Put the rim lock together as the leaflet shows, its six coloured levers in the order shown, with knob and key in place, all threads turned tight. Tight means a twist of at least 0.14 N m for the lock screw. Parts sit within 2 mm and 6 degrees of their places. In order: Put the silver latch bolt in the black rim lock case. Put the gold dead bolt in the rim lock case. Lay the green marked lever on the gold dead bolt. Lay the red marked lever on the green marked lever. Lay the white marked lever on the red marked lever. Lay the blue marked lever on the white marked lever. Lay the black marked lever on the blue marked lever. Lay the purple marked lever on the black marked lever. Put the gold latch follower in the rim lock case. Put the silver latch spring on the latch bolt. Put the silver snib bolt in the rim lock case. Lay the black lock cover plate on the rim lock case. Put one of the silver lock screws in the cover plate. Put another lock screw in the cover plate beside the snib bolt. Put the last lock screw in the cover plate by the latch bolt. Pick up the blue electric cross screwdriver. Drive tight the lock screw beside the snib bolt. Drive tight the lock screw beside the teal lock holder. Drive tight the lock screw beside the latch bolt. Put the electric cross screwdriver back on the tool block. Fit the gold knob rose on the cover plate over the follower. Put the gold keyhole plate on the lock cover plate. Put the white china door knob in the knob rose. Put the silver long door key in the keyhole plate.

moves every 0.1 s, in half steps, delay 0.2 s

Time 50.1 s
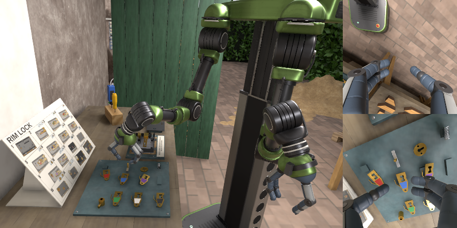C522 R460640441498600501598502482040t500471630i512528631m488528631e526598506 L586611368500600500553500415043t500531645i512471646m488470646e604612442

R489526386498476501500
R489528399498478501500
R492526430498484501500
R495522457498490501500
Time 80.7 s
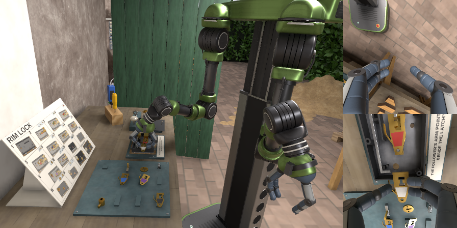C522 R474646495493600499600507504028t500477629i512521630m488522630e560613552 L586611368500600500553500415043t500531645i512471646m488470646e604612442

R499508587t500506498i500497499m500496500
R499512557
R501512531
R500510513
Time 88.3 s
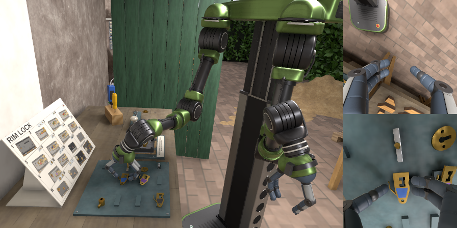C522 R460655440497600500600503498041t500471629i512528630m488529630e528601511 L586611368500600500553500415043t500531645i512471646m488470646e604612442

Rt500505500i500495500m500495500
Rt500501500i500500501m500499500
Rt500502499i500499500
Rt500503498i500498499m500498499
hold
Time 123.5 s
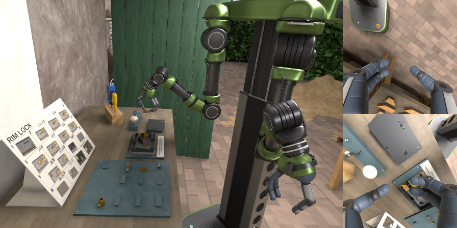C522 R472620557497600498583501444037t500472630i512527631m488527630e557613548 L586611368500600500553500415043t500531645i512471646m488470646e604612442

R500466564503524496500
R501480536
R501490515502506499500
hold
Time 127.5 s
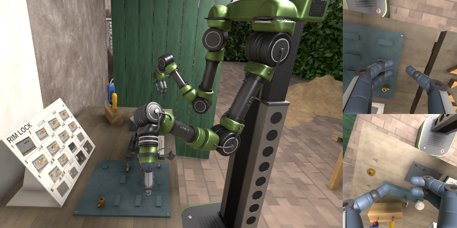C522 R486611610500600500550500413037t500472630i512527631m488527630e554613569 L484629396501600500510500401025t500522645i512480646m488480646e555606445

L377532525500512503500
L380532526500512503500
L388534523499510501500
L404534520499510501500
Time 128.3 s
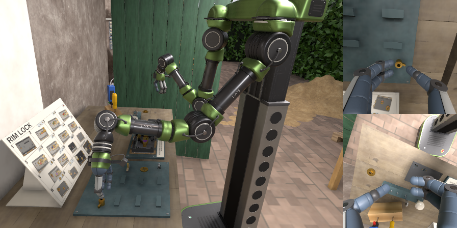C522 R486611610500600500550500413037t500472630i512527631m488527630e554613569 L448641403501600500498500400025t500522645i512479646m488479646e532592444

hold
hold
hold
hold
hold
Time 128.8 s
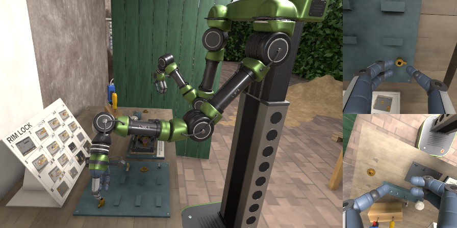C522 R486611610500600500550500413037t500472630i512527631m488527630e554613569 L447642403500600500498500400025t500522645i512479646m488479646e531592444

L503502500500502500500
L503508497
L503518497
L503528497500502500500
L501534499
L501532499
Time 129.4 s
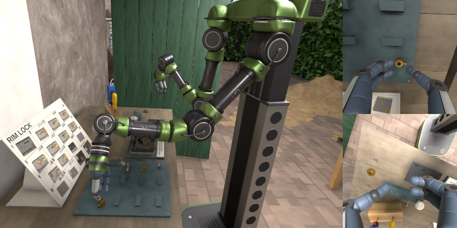C522 R486611610500600500550500413037t500472630i512527631m488527630e554613569 L448644403500600500497500400025t500522645i512479646m488479646e532592443

L501524499
L503514500
L503508500
hold
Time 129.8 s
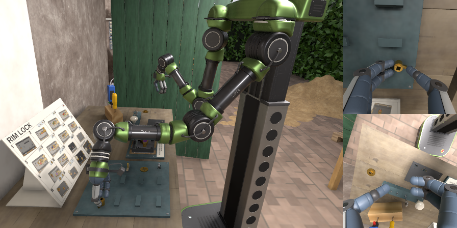C522 R486611610500600500550500413037t500472630i512527631m488527630e554613569 L447649403500600500496500400025t500522645i512479646m488479646e532592443

hold
Lt500496500i500504500m500503500
Lm500504500
Lt500495500i500505500
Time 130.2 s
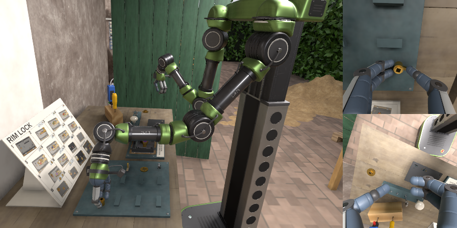C522 R486611610500600500550500413037t500472630i512527631m488527630e554613569 L448650403500600500496500400024t500521645i512480646m488480646e532592443

Lt500495500i500505500m500504500
Lt500496500i500505500m500504500
Lt500501500i500500501m500504500
Lt500496498i500502499m500501499
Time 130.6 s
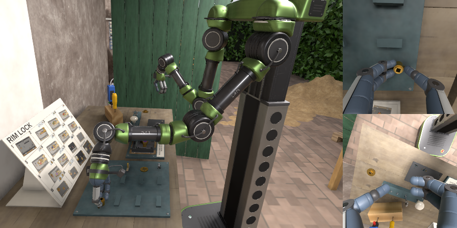C522 R486611610500600500550500413037t500472630i512527631m488527630e554613569 L448650403500600500496500400016t500517646i512484647m488484646e532592443

Lt500491496i500505497m500504498
Lt500489496i500507497m500505498
Li500506498
Lt500491497
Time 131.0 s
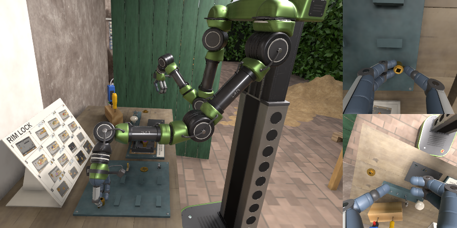C522 R486611610500600500550500413037t500472630i512527631m488527630e554613569 L448650403500600500496500400015t500516645i512485646m488484646e532592443

Li500506498m500506498
Li500507498
Lt500490496
hold
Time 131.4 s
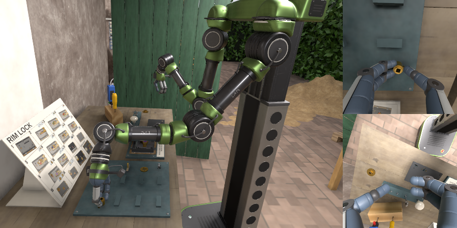C522 R486611610500600500550500413037t500472630i512527631m488527630e554613569 L448650403500600500496500400014t500516645i512485646m488484646e532592443

L503492500m500507498
L503482500t500489496
L503466500
L503448500i500508498
L504438510500504500500i500508497
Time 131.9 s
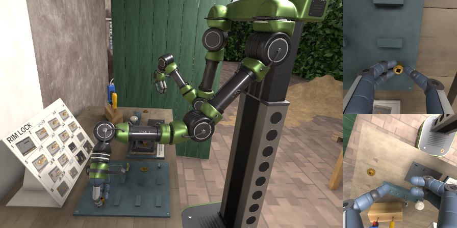C522 R486611610500600500550500413037t500472630i512527631m488527630e554613569 L448648403500600500496500400014t500516645i512485646m488485646e532592443

L507438526500510500500t500488495
L516452553500520500500t500487495i500509497m500508498
L523470582501530501500i500508497m500508497
L529486603501540501500
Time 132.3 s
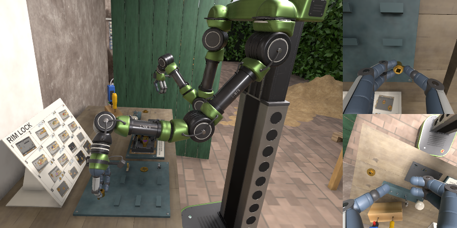C522 R486611610500600500550500413037t500472630i512527631m488527630e554613569 L448639405500600500493500400014t500516645i512486646m488485646e533594445

L531494618501544501500
L533496622500546503500
L534498623500546503500
L534498623500548503500
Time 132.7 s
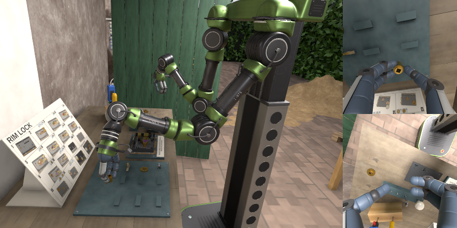C522 R486611610500600500550500413037t500472630i512527631m488527630e554613569 L452636423499600500470500404014t500516645i512486646m488485646e543601453

L534500623499548501500
L534500623499548501500
L534500623500546503500
L534498623500546503500
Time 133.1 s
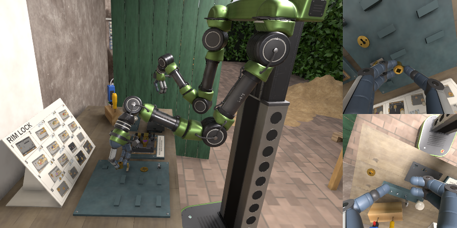C522 R486611610500600500550500413037t500472630i512527631m488527630e554613569 L458636444497600499445498417014t500516645i512486646m488485646e553606460

L534498623500546503500
L533498622499546501500
L533498622499546501500
L533500622500546503500
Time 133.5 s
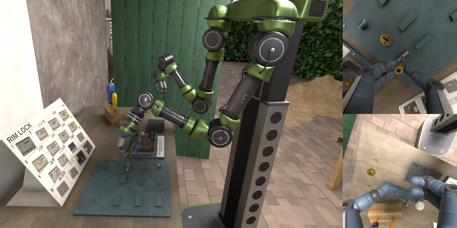C522 R486611610500600500550500413037t500472630i512527631m488527630e554613569 L463636465495600499424496435014t500516645i512486646m488485646e561609465

L533502619500546503500
L530508608500542503500
L524516586499534501500
L517524557500522500500
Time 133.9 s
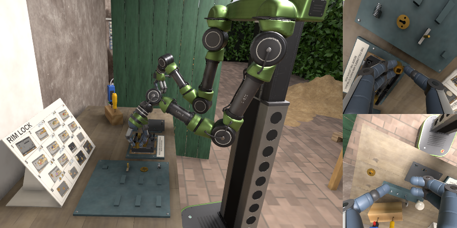C522 R486611610500600500550500413037t500472630i512527631m488527630e554613569 L468636487494600499409494458014t500516645i512486646m488485646e566610468

L510526529
L505520512
hold
hold
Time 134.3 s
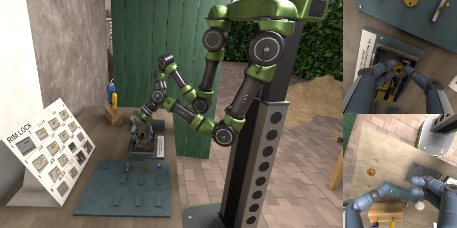C522 R486611610500600500550500413037t500472630i512527631m488527630e554613569 L471640496494600499405494470014t500516645i512486646m488485646e567610469

hold
hold
hold
hold
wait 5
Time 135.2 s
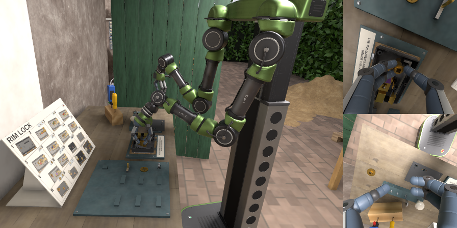C522 R486611610500600500550500413037t500472630i512527631m488527630e554613569 L471641497494600500405494470014t500516645i512486646m488485646e567610469

L501500499500500503500
L501504499497498506500
L503510497495498507500
L503516497495498507500
L503522497498498504500
L501524499
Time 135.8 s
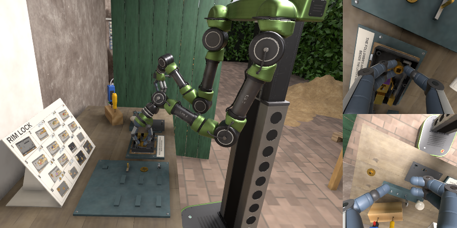C522 R486611610500600500550500413037t500472630i512527631m488527630e554613569 L471643496491600498405491469014t500516645i512486646m488485646e569610468

L501522499
L503518500
L503512500
hold
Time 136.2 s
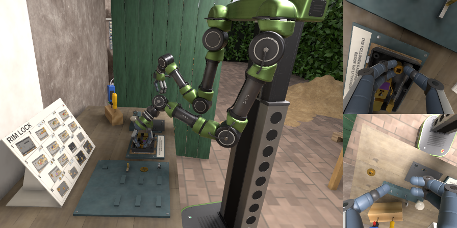C522 R486611610500600500550500413037t500472630i512527631m488527630e554613569 L471647496490599498406490468014t500516645i512486646m488485646e570611468

Lt500486494i500507498m500506498
hold
hold
L501502499
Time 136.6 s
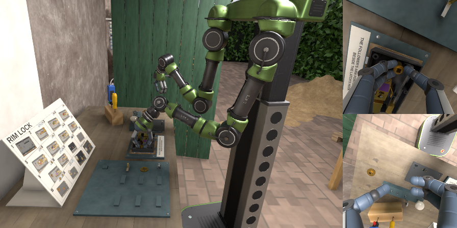C522 R486611610500600500550500413037t500472630i512527631m488527630e554613569 L471647496490599498406489468013t500516645i512486646m488485645e570611468

L499500499
L500500497
L502500496
hold
L504500496
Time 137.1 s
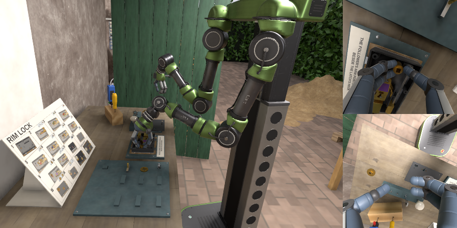C522 R486611610500600500550500413037t500472630i512527631m488527630e554613569 L471647496490599498406490468013t500516645i512485646m488485645e570611468

L506500497
L507500499
hold
L507498502
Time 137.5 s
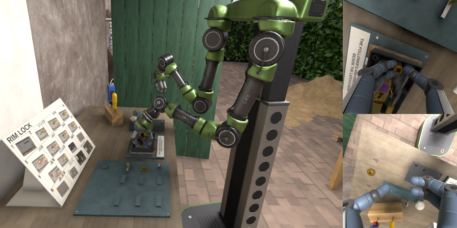C522 R486612610500600500550500413037t500472630i512527631m488527630e553613569 L471648496490599498406490468014t500516645i512485646m488485645e570611468

L506498503
L504498504t500488495i500509497m500508498
L503498503
L500498503
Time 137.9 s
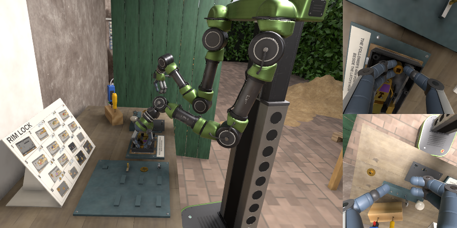C522 R486611610500600500550500413037t500472630i512527631m488527630e554613569 L471648496490599498406489468014t500516645i512486646m488485646e571611468

hold
L497498500
hold
L497498497
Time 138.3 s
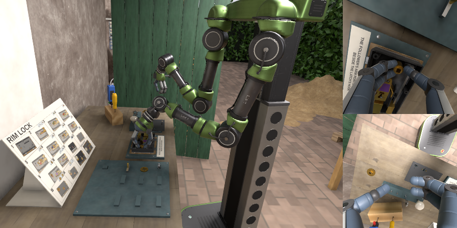C522 R486611610500600500550500413037t500472630i512527631m488527630e554613569 L471648497490599497406490468014t500516645i512486646m488485646e570611468

L502498496i500509497m500508497
L503498497
Lm500509496
L504500499
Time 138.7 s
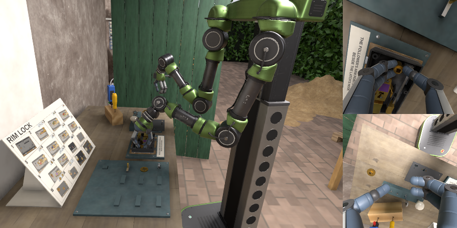C522 R486611610500600500550500413037t500472630i512527631m488527630e554613569 L471648496490599498406490469011t500514644i512486646m488485646e570611468

hold
hold
hold
L501500499t500495498i500505498m500504498
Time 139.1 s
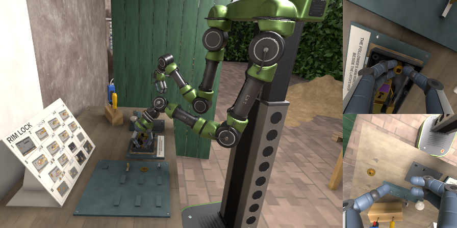C522 R486611610500600500550500413037t500472630i512527631m488527630e553613569 L471648496490599498406490468011t500514644i512486646m488485646e570611468

Lt500501500i500501500m500501500
Lt500502500i500498500m500498500
hold
hold
hold
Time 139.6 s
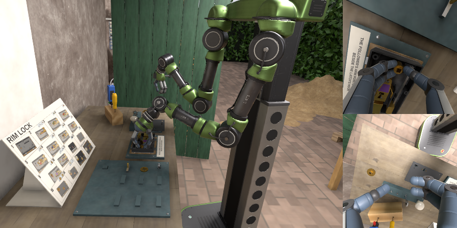C522 R486611610500600500550500413037t500472630i512527631m488527630e554613569 L471648496490599498406490468014t500516644i512485646m488484646e570611468

hold
L503490500
L503478500t500504500i500495500m500496500
L503462506500502497500t500516501i500484500m500485501
L502452514500504494500t500515501i500485500m500487501
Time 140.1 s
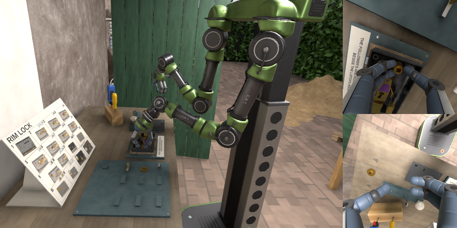C522 R486611610500600500550500413037t500472630i512527631m488527630e554613569 L471647496490599498406490468017t500517644i512483646m488483646e570611468

L501458531501510486500i500490501
L499468547501516477500i500496500
L499482561501520469500i500499500
L498490572503522465500
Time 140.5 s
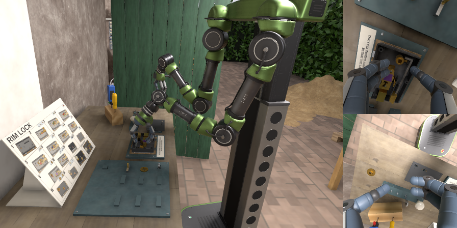C522 R486611610500600500550500413037t500472630i512527631m488527630e554613569 L471640501497600498404496473044t500531645i512470647m488470647e565609471

L499496576505524463500
L501498578507524464500
L501500569509522465500
L501504561508518471500
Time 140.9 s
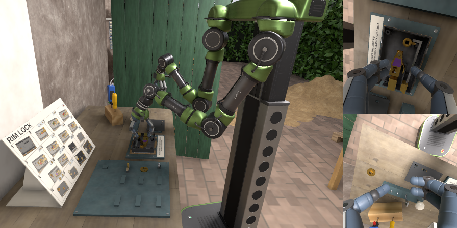C522 R486612610500600500550500413037t500472630i512527631m488527630e554613569 L471639514518598499402518487045t500532645i512469646m488470647e552603478

L502506547507514478500
L503506530506510486500
L502504514
hold
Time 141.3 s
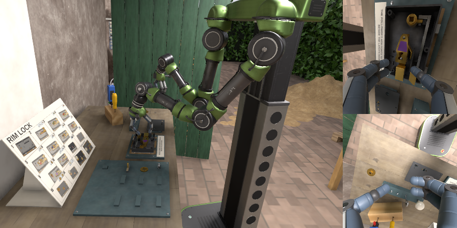C522 R486612610500600500550500413037t500472630i512527631m488527630e554613569 L471640523533594500406533497045t500532645i512469646m488470647e544598483

hold
hold
hold
hold
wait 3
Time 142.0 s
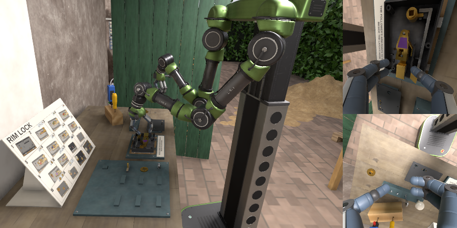C522 R486611610500600500550500413037t500472630i512527631m488527630e554613569 L471640524533594501406533498045t500532645i512469646m488470647e544598483

L503502500
L503506500499500499500
L503512500
L501516499
L501516501500498500500
L503514503
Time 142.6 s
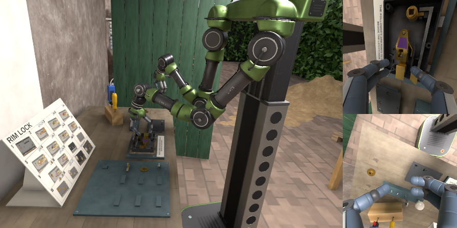C522 R486611610500600500550500413037t500472630i512527631m488527630e554613569 L471642524534594501406534498045t500532645i512469646m488470647e544598484

L501508507
L502504509
L502500509
L503500506
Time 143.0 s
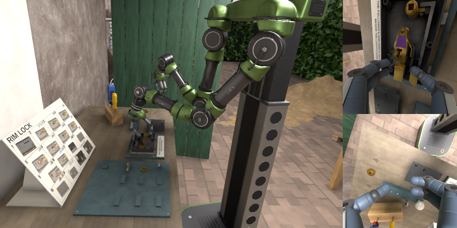C522 R486611610500600500550500413037t500472630i512527631m488527630e554613569 L471644525534594501406534497045t500532645i512469646m488470647e544598484

hold
L501498499
L503496494
L502494490
L503488489t500500501
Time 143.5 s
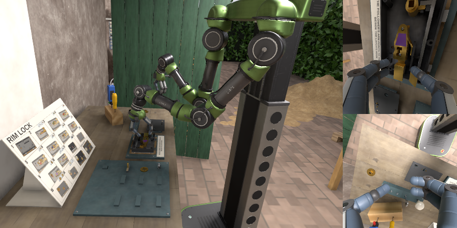C522 R486611610500600500550500413037t500472630i512527631m488527630e554613569 L471644525534594501406534497045t500532645i512469646m488470647e544598484

L503482489
L503478492
L502480496
L501486499t500500499
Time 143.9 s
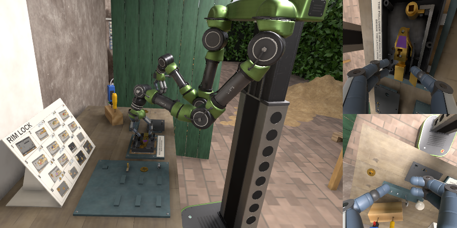C522 R486611610500600500550500413037t500472630i512527631m488527630e554613569 L471642524534594501406534497045t500532646i512469646m488470647e544598484

hold
hold
hold
hold
